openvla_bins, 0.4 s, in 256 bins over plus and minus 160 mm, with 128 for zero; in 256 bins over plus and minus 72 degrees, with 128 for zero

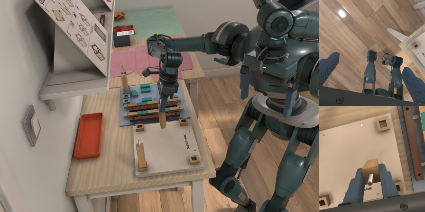R 9 3 1262, -17 83 53, -9 -54 83, 25. L 260 -9 786, 8 83 55, -65 -37 66, 110. Base. Camera 840, -8 -83 -55

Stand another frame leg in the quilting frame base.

168 162 70 128 128 129 0 128 128 128 128 128 128 255 128 128 128
